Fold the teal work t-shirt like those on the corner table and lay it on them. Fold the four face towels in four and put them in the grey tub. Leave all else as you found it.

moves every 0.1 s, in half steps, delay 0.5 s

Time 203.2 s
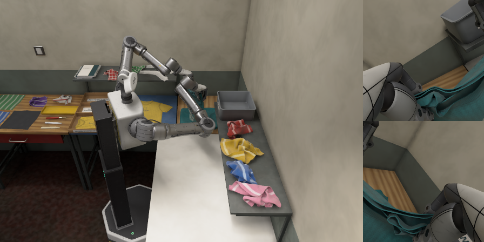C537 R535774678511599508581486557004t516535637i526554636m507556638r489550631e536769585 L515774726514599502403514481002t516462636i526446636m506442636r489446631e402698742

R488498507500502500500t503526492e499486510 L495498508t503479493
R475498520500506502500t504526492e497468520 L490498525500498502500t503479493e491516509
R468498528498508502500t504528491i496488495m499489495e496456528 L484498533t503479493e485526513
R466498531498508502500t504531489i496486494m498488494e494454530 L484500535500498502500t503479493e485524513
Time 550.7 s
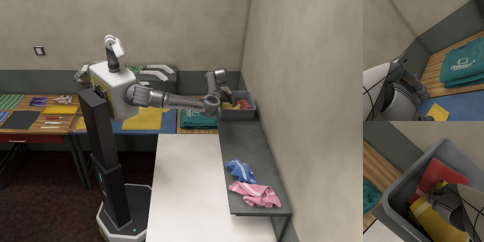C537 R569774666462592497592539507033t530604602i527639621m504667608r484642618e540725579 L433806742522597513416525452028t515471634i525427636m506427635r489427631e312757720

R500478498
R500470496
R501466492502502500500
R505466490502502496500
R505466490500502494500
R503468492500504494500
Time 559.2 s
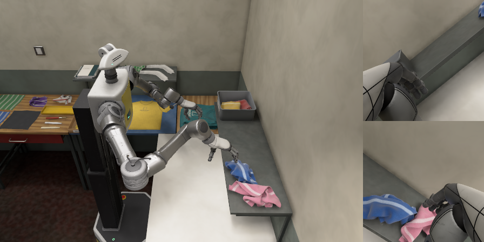C537 R549742492509600500600491497104t509490633i524611635m506613635r488614632e452707434 L521782626526597497404526511057t513486634i525413636m507413635r488412631e444773702

L534474411
L534474413498504498500e561480421
L534474413498504498500e555476426
L532474413498504498500e549474424
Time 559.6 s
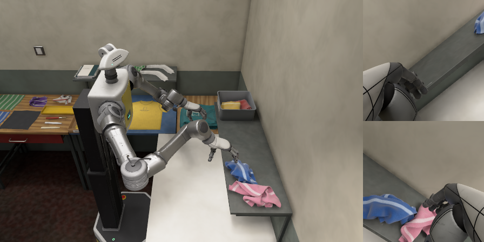C537 R549742491509600500600491497104t509490633i524611635m506613635r488614632e452707434 L527774607526597498404526510057t513486634i525413636m507413635r488412631e463775683

L532474413498504500500e545472425
L534476415498504500500
L534474415498504498500
L530476420498504498500e538458439
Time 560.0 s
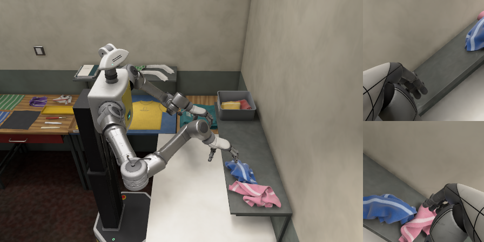C537 R549742491509600500600491497104t509490633i524611635m506613635r488614632e452707434 L535768587525597497404525513057t513486634i525413636m507413635r488412631e478772665

L519484451e528464470
hold
hold
hold
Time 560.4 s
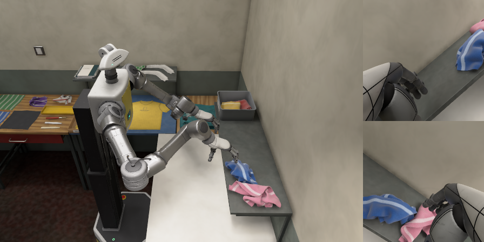C537 R549742491509600500600491497104t509490633i524611635m506613635r488614632e452707434 L542763567525597496404525516057t513486634i525413636m507413635r488412631e487766647

hold
hold
L498502500
L498504502
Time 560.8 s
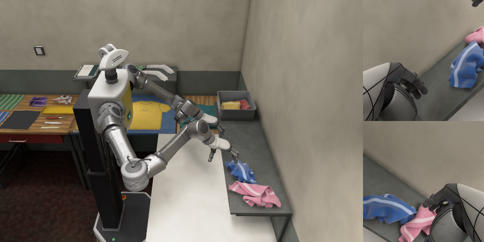C537 R549742491509600500600491497104t509490633i524611635m506613635r488614632e452707434 L547760555525597496405525517057t513486634i525413636m507413635r488412631e493760639

hold
hold
hold
hold
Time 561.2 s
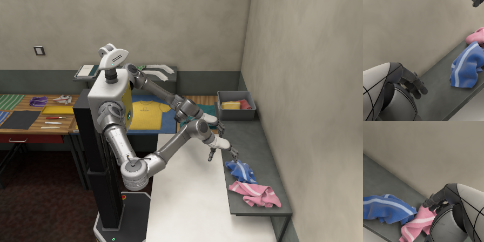C537 R549742491509600500600491497104t509490633i524611635m506613635r488614632e452707434 L547760556525597495405526517057t513486634i525413636m507413635r488412631e493760639

L510504495502512504500t500501500i500499500m500499500r500499500
L521508488505524510500t499504500i500495500m500495500r500495500
L527508486505530514500t499507500i500492500m500492500r500492500
L527506486505530514500t498510500i500490500m500490500r500490500
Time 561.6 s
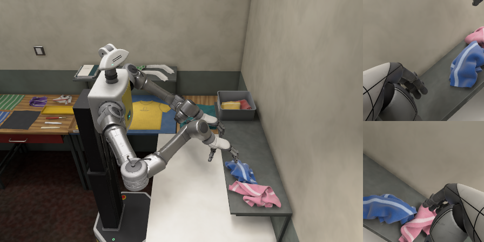C537 R549742491509600500600491497104t509490633i524611635m506613635r488614632e452707434 L547761556525597495405526517057t513486634i525413636m507413635r488412631e492760639

L527506486503530512500t498511500i500490500m500490500r500490500
L527508486503530512500t498511500i500490500m500490500r500490500
L525508486505530512500t498510499i500492500m500489500r500490500
L525510484505530512500t499507499i500495500m500492500r500492500
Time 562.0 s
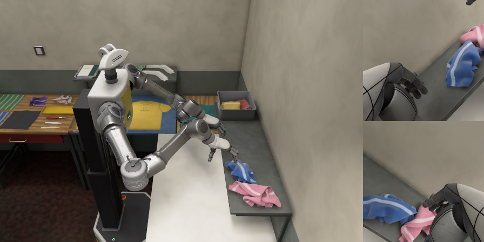C537 R549742491509600500600491497104t509490633i524611635m506613635r488614632e452707434 L549762554521598495406522526060t512487634i525411636m507411635r488410631e494759640

L525516484503530510500i500495500m500495500
L525524484505530508500
L525530486507530508500t500501500
L525530484507530508500
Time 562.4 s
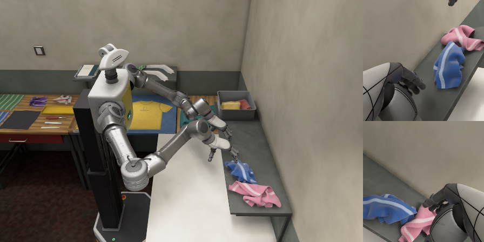C537 R549742491509600500600491497104t509490633i524611635m506613635r488614632e452707434 L555765551510599496412511547087t510501634i525397636m507398635r488397631e497753641

L525532484505530508500
L523528484504528506500
L513516491502518502500
hold
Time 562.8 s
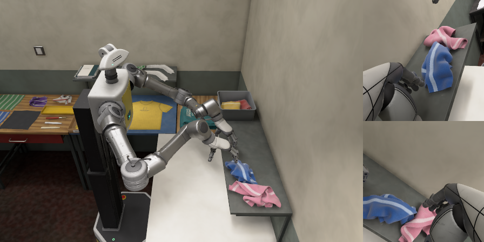C537 R549742491509600500600491497104t509490633i524611635m506613635r488614632e452707434 L561769547501600500425501566102t509508633i525389635m507389635r488389632e501747638

hold
hold
hold
hold
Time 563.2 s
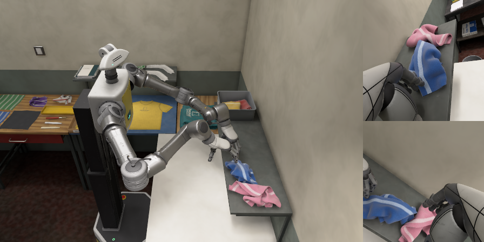C537 R549742491509600500600491497104t509490633i524611635m506613635r488614632e452707434 L566776543496600505441493581103t509508633i525389635m507389635r488389632e503741632

L498506500
L498514500
L496518500
L496516500
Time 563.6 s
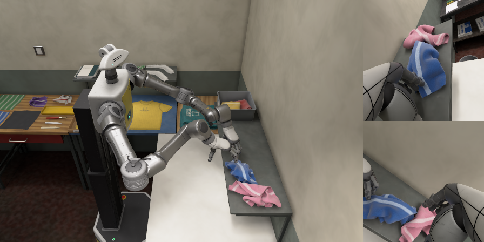C537 R549742491509600500600491497104t509490633i524611635m506613635r488614632e452707434 L567777543496600505443493582103t509508633i525389635m507389635r488389632e503740631

L496516500
L496518500
L496518502
L496514504
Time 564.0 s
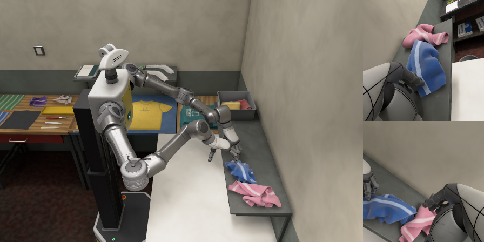C537 R549742491509600500600491497104t509490633i524611635m506613635r488614632e452707434 L567779542496600505443493582103t509508633i525389635m507389635r488389632e503741631

L498508504
hold
hold
hold
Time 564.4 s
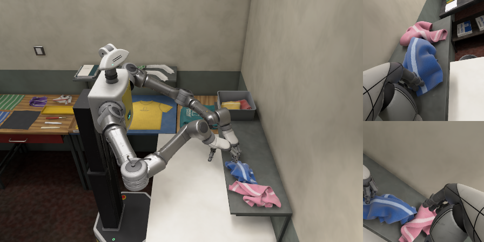C537 R549742491509600500600491497104t509490633i524611635m506613635r488614632e452707434 L567783542496600505443493582103t509508633i525389635m507389635r488389632e502743630

hold
L501502514i499501500
L506502526m499501500
L508502533
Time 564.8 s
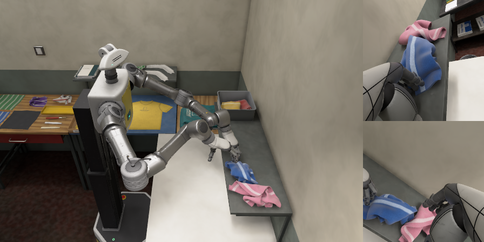C537 R549742491509600500600491497104t509490633i524611635m506613635r488614632e452707434 L567785542497600505443494582104t509508633i525389635m507389635r488389632e501744630

L508502533
L508502533
L508502533e505488514
L504500532502498502500i500501501m500501501
L502500534502496502500
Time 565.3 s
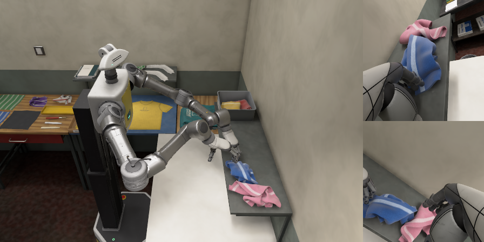C537 R549742491509600500600491497104t509490633i524611635m506613635r488614632e452707434 L568785544497600505443494582104t509509633i525389635m507388635r488389632e501744632

L498502534502494502500m500502501
L496502534502494502500
L496502534502494502500
L496502534502492502500i501501500
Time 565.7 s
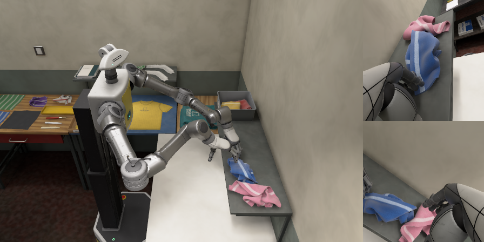C537 R549742491509600500600491497104t509490633i524611635m506613635r488614632e452707434 L570785550497600505443494582104t509509633i524389635m506389635r488389632e502744636

L494502534502492502500m499503500
L494502532502494502500
L498502522
Lm499502501
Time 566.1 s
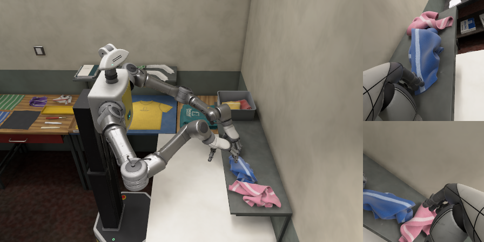C537 R549742491509600500600491497104t509490633i524611635m506613635r488614632e452707434 L571785556496600505441494580104t509509633i525389635m507388635r488389632e502745642

hold
Li499501500m499501501
L496502504
L496500504t500497500i500503501m500502500r500501500
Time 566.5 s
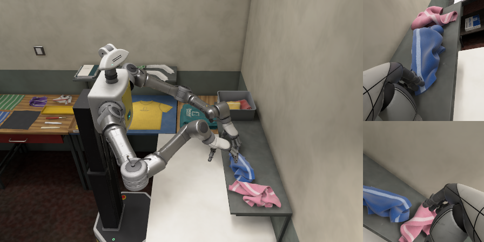C537 R549742491509600500600491497104t509490633i524611635m506613635r488614632e452707434 L570785563496600505437494577103t509509633i525390635m507390635r488389632e500746647

L500486502t501494501i500506501m500505500r500505500
L502472498t501491500i500509500m500509500r500508500
L503470492t502490500i500510500m500510500r500510500
L505474488500498500500t502490500i500509500m500510500r500510500
L507482485t502491500i500509500m500510500r500510500
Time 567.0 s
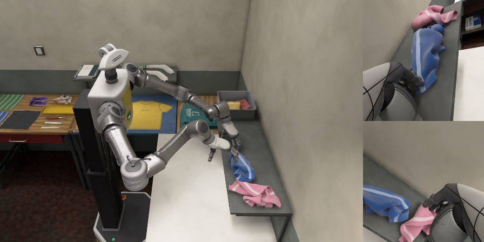C537 R549742491509600500600491497104t509490633i524611635m506613635r488614632e452707434 L570785563496600505437494577102t509508633i525390635m506390636r488389632e500746647

L507488485500496500500t501495500i500503500m500505500r500505500
L507492483500496500500t501496500i500502500m500505500r500505500
L509494483502496502500t500499500m500501500
L509496483t500490500i500506500m500503500r500503500
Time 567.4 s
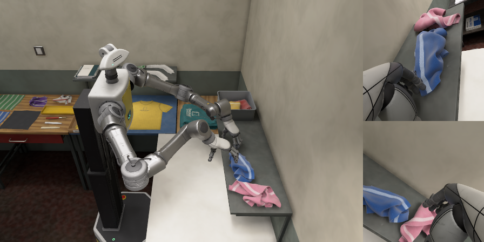C537 R549742491509600500600491497104t509490633i524611635m506613635r488614632e452707434 L572780562495600506436493577080t511497634i525402636m506401635r488399632e502744646

L509498483t500498500i500500499m500501500
L507504489t500498500i500500499m500502500
L505506492t499503500i500499500m501500500
L502506496i500501500
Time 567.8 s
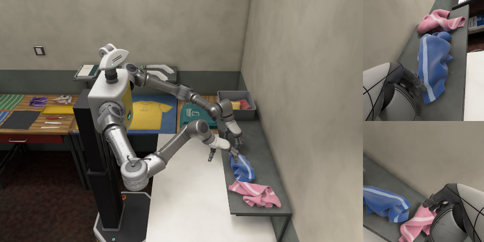C537 R549742491509600500600491497104t509490633i524611635m506613635r488614632e451707434 L574778558494600506434492575065t512490634i525407636m506409636r489408631e503741641

L498506502m500499500
hold
hold
L498498502
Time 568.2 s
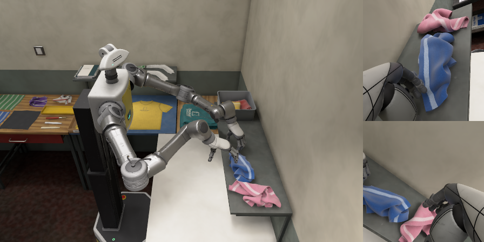C537 R549742491509600500600491497104t509490633i524611635m506613635r488614632e452707434 L576779555494600507434491575060t513486634i525409635m506411636r489410632e504739636

hold
L496498500
L494502498
L492510495
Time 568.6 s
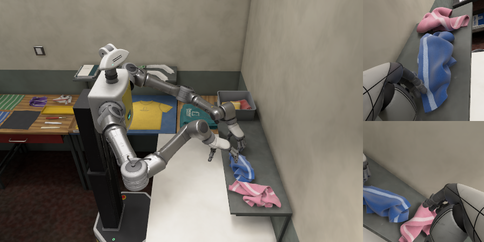C537 R549742491509600500600491497104t509490633i524611635m506613635r488614632e452707434 L576780554494600506434491575061t512487634i525410635m506410636r489410632e504739635

L491514493
L492514495
L494514498
L496514502
L496508504
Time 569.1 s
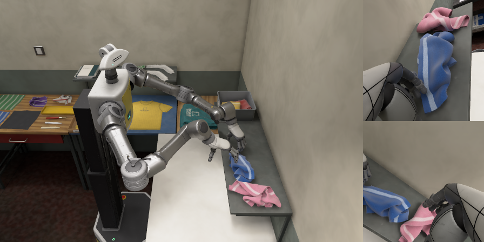C537 R549742491509600500600491497104t509490633i524611635m506613635r488614632e451707434 L576781554494600506434491575061t512487634i525410635m506410636r489410632e504740634

L496504504
hold
hold
L491502515500494500500
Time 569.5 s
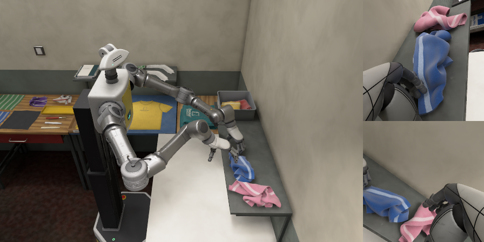C537 R549742491509600500600491497104t509490633i524611635m506613635r488614632e451707434 L575784552494600506434491575061t512487634i525410635m506410636r489410632e503741633

L484502525500490500500
L480502531502490502500i500501501m500501500
L478502534502490502500
L478502532500488502500
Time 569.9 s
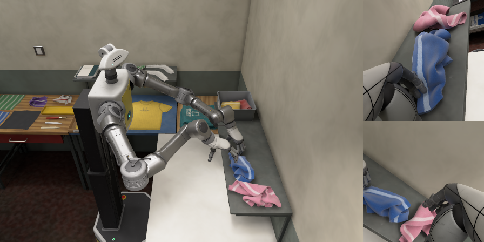C537 R549742491509600500600491497104t509490633i524611635m506613635r488614632e452707434 L575785552495600506434492575061t512487634i525410635m506410635r489410632e503742633

L478504528500488500500
L476504528500486498500
L472504526500482498500i500502500
L472504526498482498500
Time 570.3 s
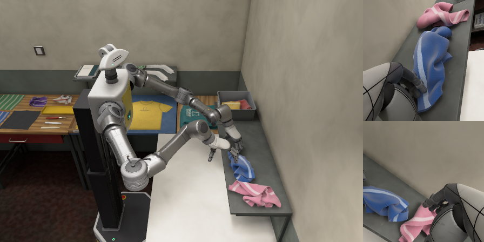C537 R549742491509600500600491497104t509490633i524611635m506613635r488614632e452707434 L573785556495600506429492570062t512487634i525409636m506410635r489410632e502745638

L474506524498482498500i500503499
L475506520496484494500
L477508518495488490500
L479508516493490486500e478528524
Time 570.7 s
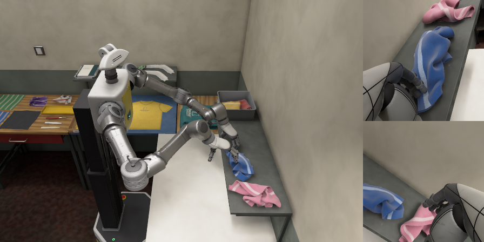C537 R549742491509600500600491497104t509490633i524611635m506613635r488614632e452707434 L568785562496600504422495563062t512487634i525409636m506410635r489410632e499750645

L479510514493490484500
L481510511493490482500i501500500
L481510511491490483500
L481510511491490483500i500500501
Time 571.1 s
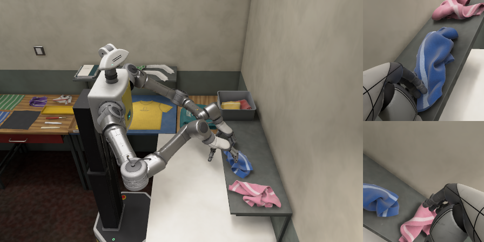C537 R549742491509600500600491497104t509490633i524611635m506613635r488614632e452707434 L564786565500600500415500553061t512487634i525411635m506410635r489410632e495756650

L481510513491490485500
L483510511493490482500
L483510511493490482500
L483510509493490482500m500502501
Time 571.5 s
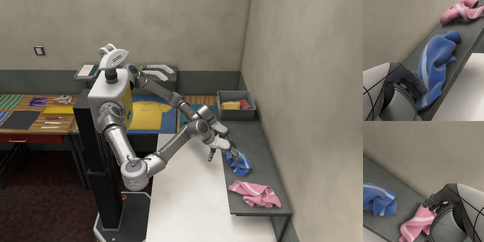C537 R549742491509600500600491497104t509490633i524611635m506613635r488614632e452707434 L561787567513599494412514546061t512487634i525411635m507410635r489410632e489763655

L484512507493490482500i499502499m500502500
L486512505495490480500m500503500
L486512505495490480500
L484510507495490480500
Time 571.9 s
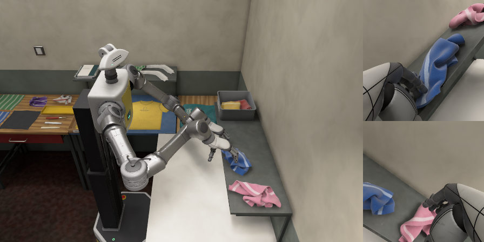C537 R549742491509600500600491497104t509490633i524611635m506613635r488614632e452707434 L558789569527596489412529538062t512487634i525410636m507409635r489410632e480772658

L484510507495490482500
L486512507493490482500
L488510505493492482500
L490508505497494488500
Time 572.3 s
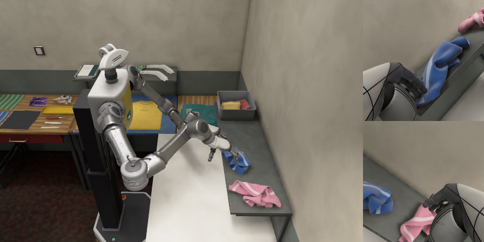C537 R549742491509600500600491497104t509490633i524611635m506613635r488614632e452707434 L556790570541590486415543530061t512487634i525411635m507410636r489410632e472779658

Li500501501m500504499
L498502502500500500500
hold
hold
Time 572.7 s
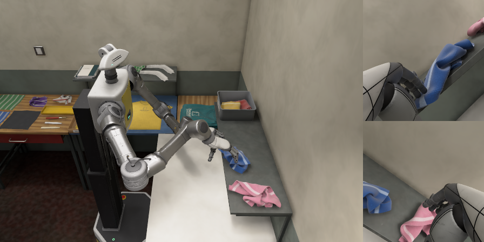C537 R549742491509600500600491497104t509490633i524611635m506613635r488614632e452707434 L554792571554583485420556522062t512487634i524410635m507409636r489410632e463786657

L500502502t500499500i501502500r500502500
L502500502t501496500i500505500m500505500r500505500
L502498502r500505500
L502498502t501496500i500505500m500505500r500505500
L502498502t501496500i500505500m500505500r500505500
